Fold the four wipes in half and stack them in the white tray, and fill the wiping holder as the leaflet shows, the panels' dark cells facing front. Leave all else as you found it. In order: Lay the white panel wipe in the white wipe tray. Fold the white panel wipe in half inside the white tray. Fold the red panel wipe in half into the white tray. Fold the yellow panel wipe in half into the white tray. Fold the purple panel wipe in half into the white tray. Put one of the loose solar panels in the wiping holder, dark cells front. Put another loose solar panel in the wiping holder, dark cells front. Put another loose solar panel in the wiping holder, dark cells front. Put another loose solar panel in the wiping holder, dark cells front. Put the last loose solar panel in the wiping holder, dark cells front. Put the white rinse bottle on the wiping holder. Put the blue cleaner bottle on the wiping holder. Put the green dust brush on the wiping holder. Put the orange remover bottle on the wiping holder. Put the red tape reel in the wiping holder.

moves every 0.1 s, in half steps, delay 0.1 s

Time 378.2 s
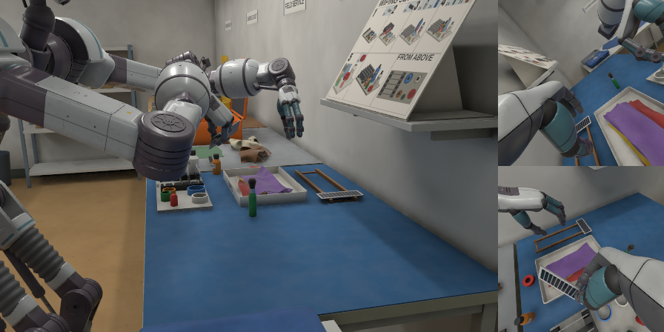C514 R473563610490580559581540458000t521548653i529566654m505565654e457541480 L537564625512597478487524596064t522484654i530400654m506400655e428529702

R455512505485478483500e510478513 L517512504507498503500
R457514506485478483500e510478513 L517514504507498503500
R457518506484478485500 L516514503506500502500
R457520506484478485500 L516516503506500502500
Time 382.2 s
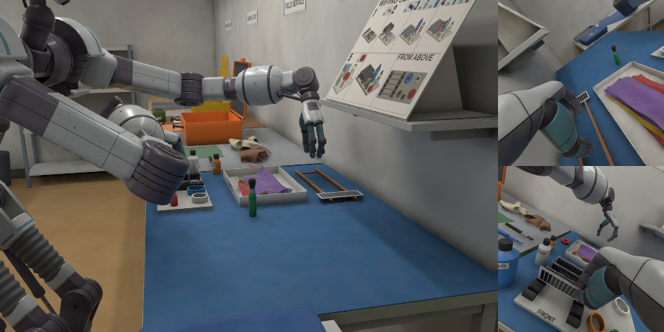C514 R436590613514598517595482526000t521548653i529566654m505565654e449561493 L553580629502600498482502598064t522484654i530400654m506400655e444533687

R500508500
R500510500
R500508500
R500508500
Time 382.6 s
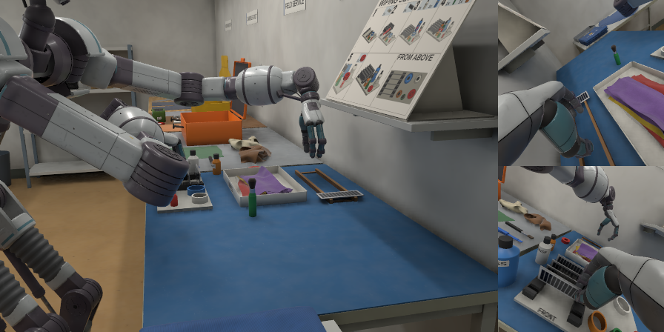C514 R436591613514598517595482526000t521548653i529566654m505565654e448562493 L553580629502600498482502598064t522484654i530400654m506400655e444533687

R500506500
R500506500
hold
hold
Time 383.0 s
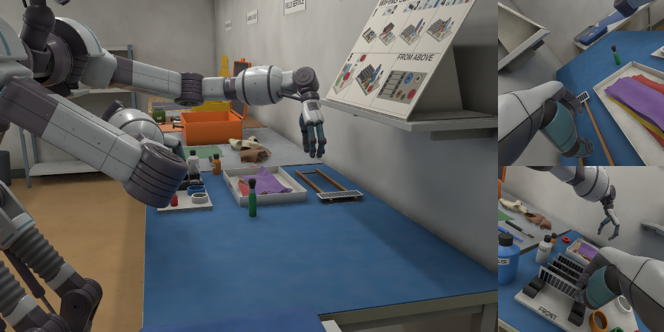C514 R436593613514598517595482526000t521548653i529566654m505565654e448563493 L553580629502600498482502598064t522484654i530400654m506400655e444533687

hold
Rt501495500i500499500m500499500
Rt502497499i500499500m500499500
Rt503497499i500499500m500500499
Rt502497499
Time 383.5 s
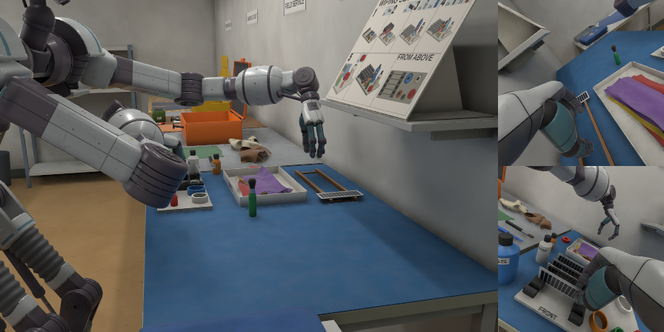C514 R436593613514598517595482525001t522544653i529566655m505565655e448563493 L553580629502600498482502598064t522484654i530400654m506400655e444533687

Rt501494499
Rt498491501i500500499m500500501
Rt496490501
Rt496494501
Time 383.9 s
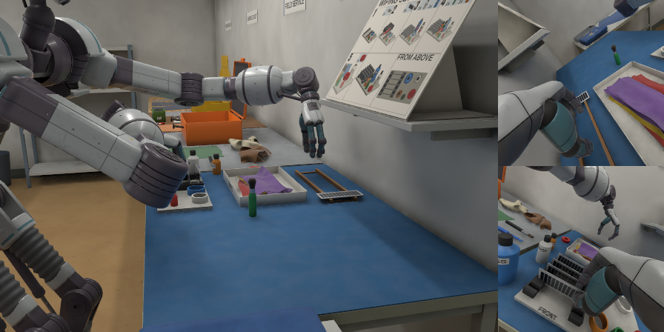C514 R436592613514598517595482525009t522537653i529566654m505565654e448563493 L553580629502600498482502598064t522484654i530400654m506400655e444533687

hold
Ri500500501
hold
hold
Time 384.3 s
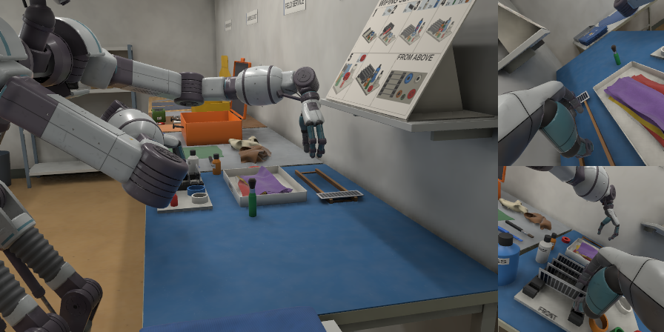C514 R436592613514598517595482526013t519532653i529567654m505565655e448563493 L553580629502600498482502598064t522484654i530400654m506400655e444533687

hold
R500496500
R500494500
R500490500
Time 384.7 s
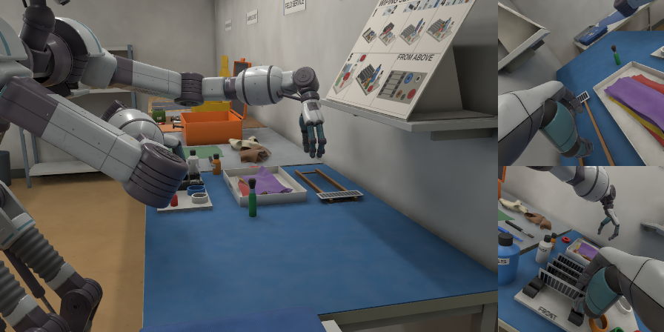C514 R436592613514598517595482525013t519532653i529567655m505565655e448563493 L553580629502600498482502598064t522484654i530400654m506400655e444533687

R500486500
R500482500
R500478500e508486506
R500472500
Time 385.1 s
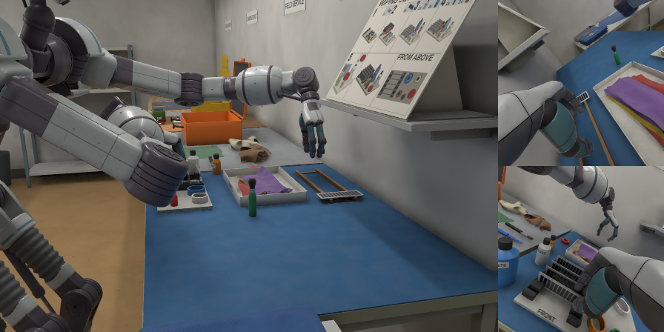C514 R436589613514598517595482525013t519532653i529567655m505565655e449561494 L553580629502600498482502598064t522484654i530400654m506400655e444533687

R500470500
R500476500
R500482500
R500490500
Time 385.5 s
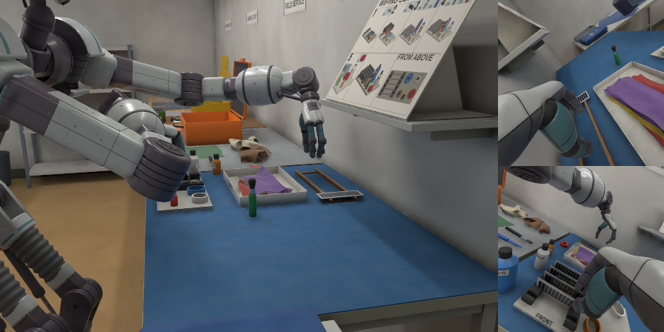C514 R436584613514597517595482526013t519532653i529567655m505565655e450560495 L553580629501600498482502598064t522484654i530400654m506400655e444532687

hold
hold
R501496498t502509500i501508500m501509500 L501500498
R502492494t502506500i501511500m501513500 L503502497
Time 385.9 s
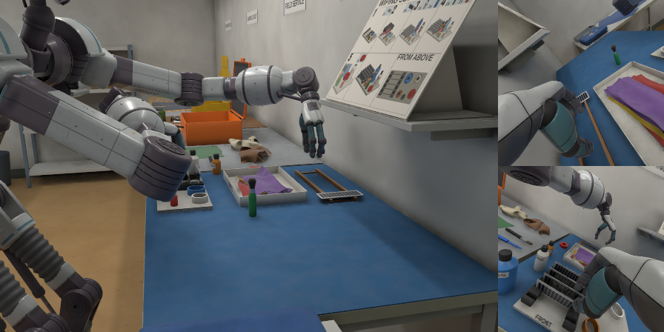C514 R436582613514598517595482526013t519533653i529567655m505566655e450559495 L553580629502600498482502598064t522484654i530400654m506400655e444532687

R502488491t502500500i500513500m500514500 L503502493
R503484490t501496500i500509500m500509500 L503502490
R510482490503504503500e505492491 L504504488
R519480489505510507500 L506504487
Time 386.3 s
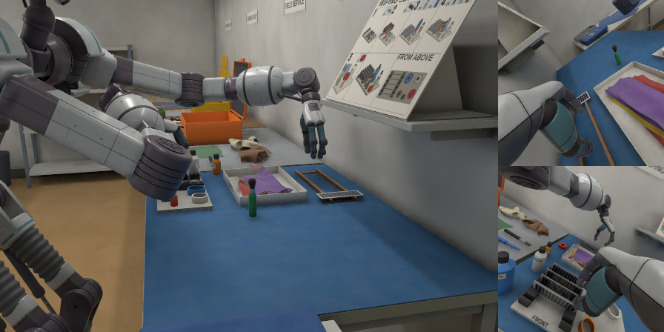C514 R437580611514597517595482525026t521535653i530581655m506581655e450559494 L553580627501600498482502598064t522484654i530400654m506400655e445533686

R529482490508514512500t500499500 L507506482
R538480492511518514500 L508506481
R540482491513520516500 L509506479
R540480491513520516500e489516486 L509506479
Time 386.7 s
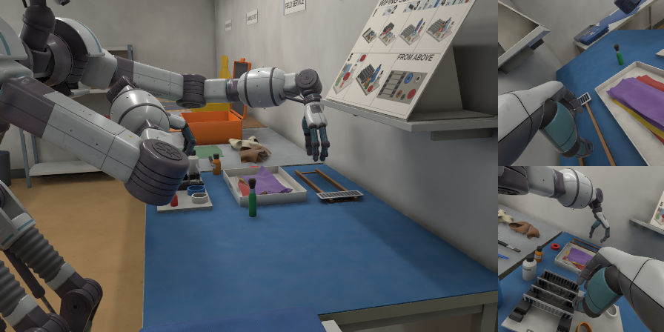C514 R443575610508597523599489513027t521534653i530582655m506582655e449561491 L555582624501600498482502598064t522484654i530400654m506400655e447534684

R540482491513520516500e490512487 L508506481
R539480493515520517500e500496484 L508506481
R539482493515520517500e511478480 L508506481
R540480491513522516500e518466478 L508506481
